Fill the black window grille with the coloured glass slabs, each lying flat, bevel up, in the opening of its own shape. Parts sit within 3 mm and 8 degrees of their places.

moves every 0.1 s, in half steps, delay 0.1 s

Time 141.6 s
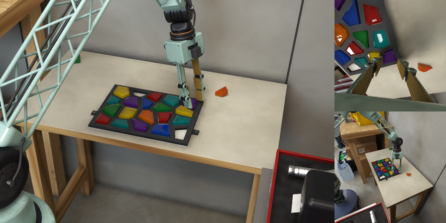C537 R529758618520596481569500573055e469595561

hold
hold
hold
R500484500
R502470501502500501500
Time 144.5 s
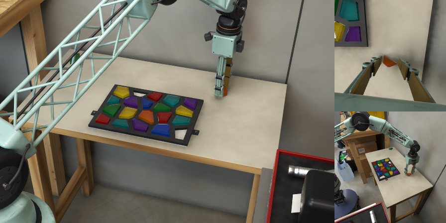C537 R558761643500600500540500592067e494621561

R500498500500500500473
hold
hold
hold
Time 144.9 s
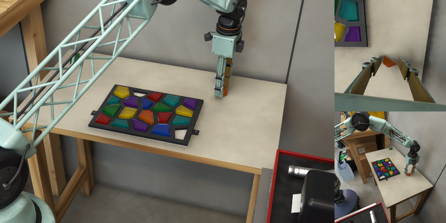C537 R558761643500600500540500592063e494621561

hold
hold
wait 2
R500486500
R498472499
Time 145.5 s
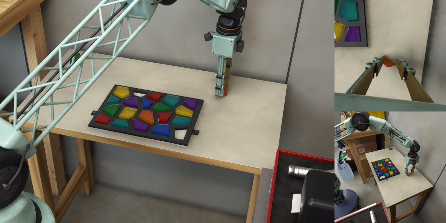C537 R558760643500600500540500592054e494620561

R490458499500504500500
R475458498500510500500
R450462497500518500500
R427468495498526499500
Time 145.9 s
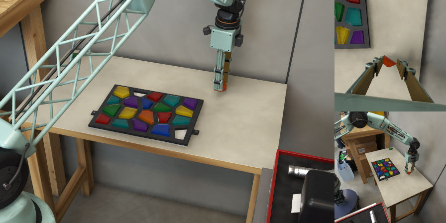C537 R554752642500600501545499589054e489611559

R400478494497534501500
R380486491497542503500
R372492490497546503500
R371496492497546503500
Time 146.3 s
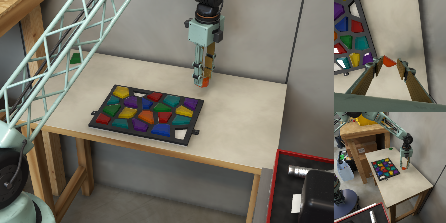C537 R531748641501600501568499573054e475596558

R373500493499546504500
R374502491499546504500
R372508490499546504500
R376516491499544504500
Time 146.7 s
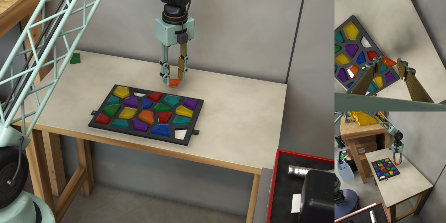C537 R503748639502600501589498545054e459585559

R394524494499538504500
R415526493498530506500
R444524495498520506500
R468520499499512504500
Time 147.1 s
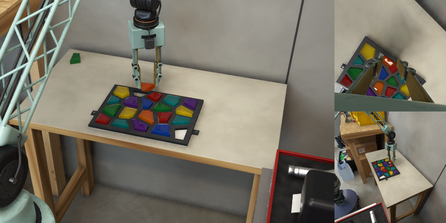C537 R482753637501600500598499519054e449583561

R487514500
hold
hold
R500498500
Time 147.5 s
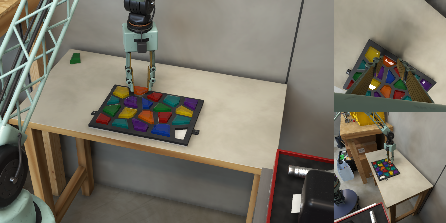C537 R479755636500600500599500516054e449584562

hold
hold
R500502500
R502506501
R502508501
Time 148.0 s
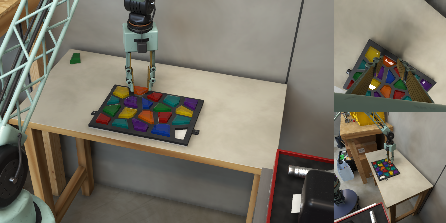C537 R479756636500600500599500516054e449585562

R500510500
R500510500
R500510500
R500508500
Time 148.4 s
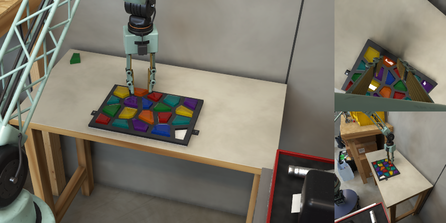C537 R479758636500600500599500516054e450586563

R500506500
R500504500500500500510
R500502500500500500506
hold
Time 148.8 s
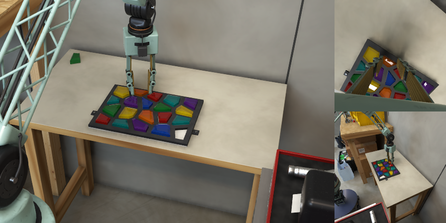C537 R479759636500600500599500516060e450587564

hold
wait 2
R500484500
R499470502
R494460506500496500500
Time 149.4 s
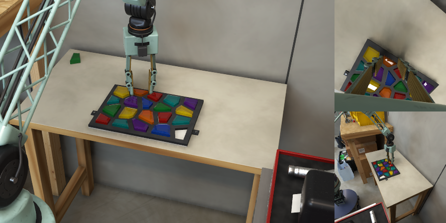C537 R479757637500600500599500516060e449585562

R484460515500488500507
R466470530500478500500
R450482546500466500514
R433494561498454499500
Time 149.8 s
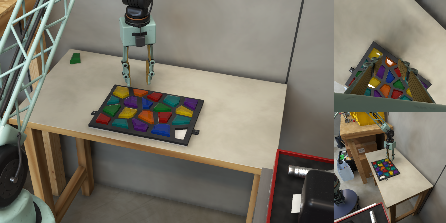C537 R474749641500600501596500528070e444583563

R422498574500446500507
R414502580500442500500
R415502578502440501500
R415500578502442501500
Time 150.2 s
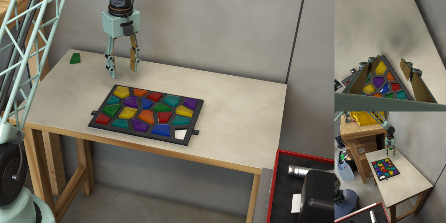C537 R456749657500600499576500565081e432589571

R416500580502442501500
R414502580501442503500
R415502578503440503500
R417502578504440501500
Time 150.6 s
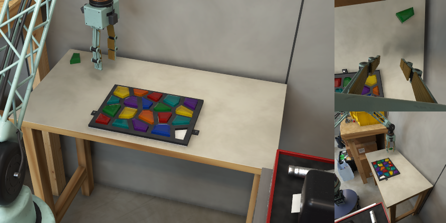C537 R438749674501600498540502592081e421599580

R416502580504442501500
R414508580504442501500
R417512578504444501500
R429518568504452501500
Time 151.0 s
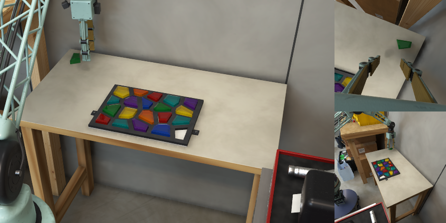C537 R419749691501600498495502600081e410613589

R444526554503460503500
R464528534503474503500
R480522520506486502500
R492512510506494502500
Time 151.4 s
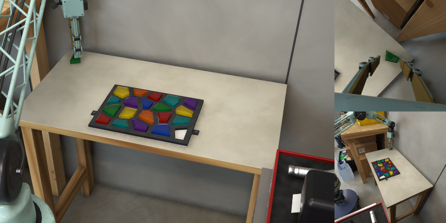C537 R407754702501600498469502595081e404624594

hold
hold
hold
hold
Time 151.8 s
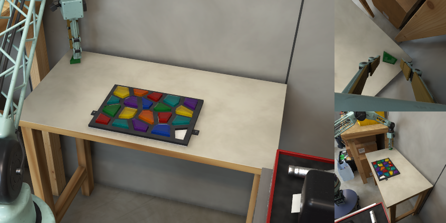C537 R407755702500600500468500595081e405624594

hold
R500510500500500500493
R500518500
R500522500
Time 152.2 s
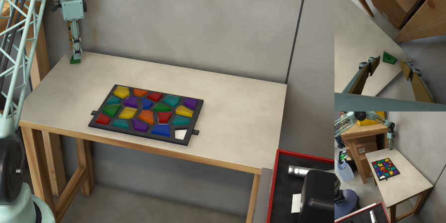C537 R407757702500600500468500595081e405625594

R500518500
R500512500
R500508500
hold
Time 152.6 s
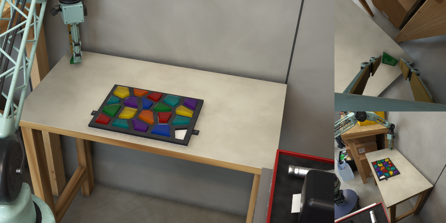C537 R407760702500600500468500595074e405626595

R500502500
R500500500500500500473
hold
hold
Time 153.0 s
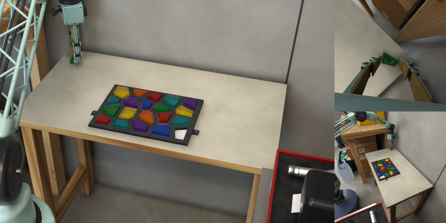C537 R407760702500600500468500595061e405626595

hold
hold
hold
R500486500
R503470499
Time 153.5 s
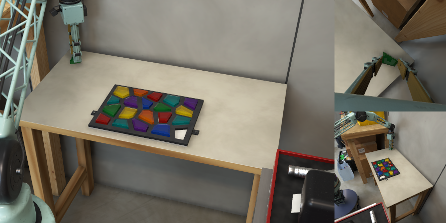C537 R407760702500600500468500595061e405626595

R507458492500496500500
R516458480498488499500
R531464460498474499500
R548468443497462501500
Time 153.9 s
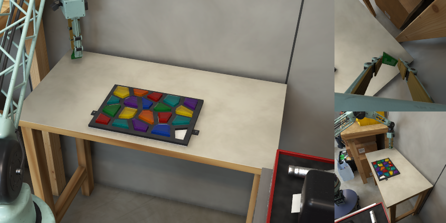C537 R411751698501600501458500591061e407616591

R566476422497450501500
R579484405497440501500
R583490398497436501500
R585496399496436499500
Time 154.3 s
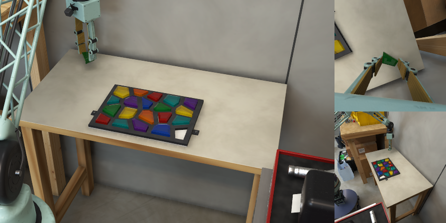C537 R427748679499600502424498564061e417597579

R584500401494434498500
R583500400494434498500
R583498400494434498500
R585498399494434498500
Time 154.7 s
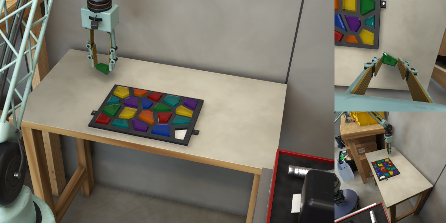C537 R445748657499600502402499519061e428585569

R585500399495436496500
R584500401496436499500
R582498402496436499500
R581500404496436499500
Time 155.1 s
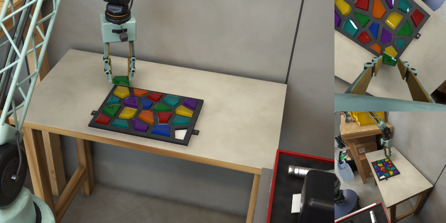C537 R464748635499600502405500470061e439576558

R579500405496438499500
R581500406495438496500
R581498406495438496500
R581500406496438499500
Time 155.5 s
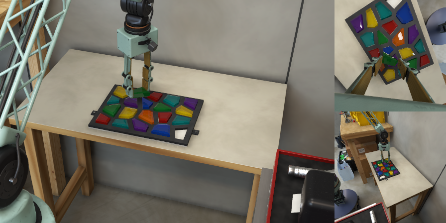C537 R481748614500600501430501429061e451570547

R581500404496438499500
R581500406496438499500
R578506407497438497500
R577512409497440497500
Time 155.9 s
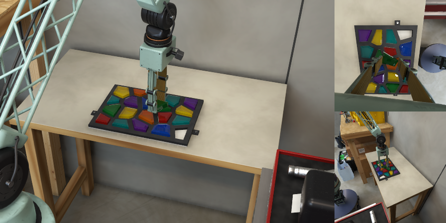C537 R499748593499600501471501404061e463566536

R573518414497444497500
R564524427496452499500
R549526445496464499500
R532524465497476497500
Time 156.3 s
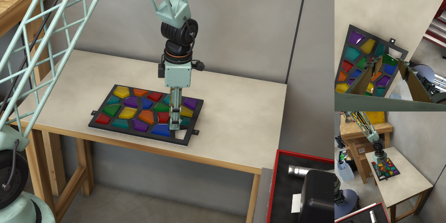C537 R512753577499600501507501400061e474567529

R518516481497488497500
R508510494
hold
hold
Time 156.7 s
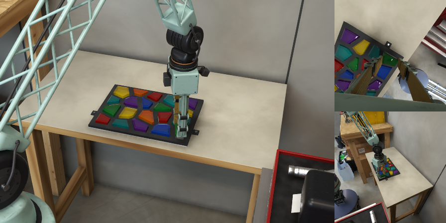C537 R515755574500600500513500401061e476569530

hold
hold
R503504499
R503508499
R503510499
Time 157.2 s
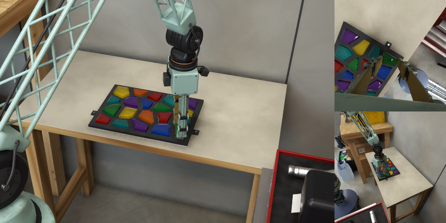C537 R515756574500600499513499401061e477569530

R502508501
R500510500
R500510500
R500506500
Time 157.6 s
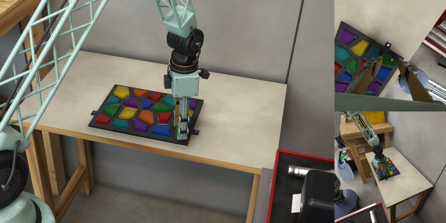C537 R515758574500600499512499401061e478571531

R500502500502500501510
R500502500502500501506
hold
hold
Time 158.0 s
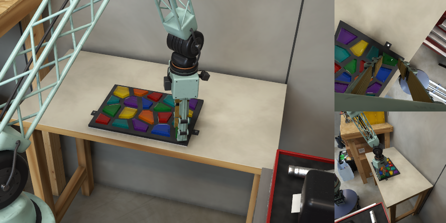C537 R515759574500600500512500401067e478571531

hold
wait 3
R500486500
R500468500500500500510
R500454500
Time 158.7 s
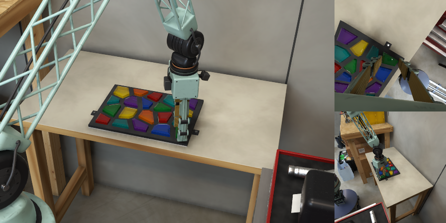C537 R515757574500600500512500401067e477569529

R499446502500500500532
R500432500
R500418500498500499533
R500410500
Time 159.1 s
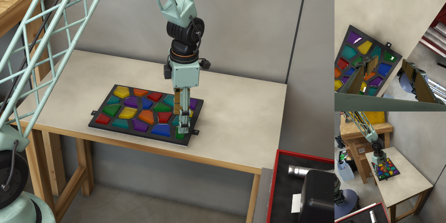C537 R515743574500600501512501401102e470560522

R499410502499500502535
R500416500499500502500
R500428500499500502534
R500444500
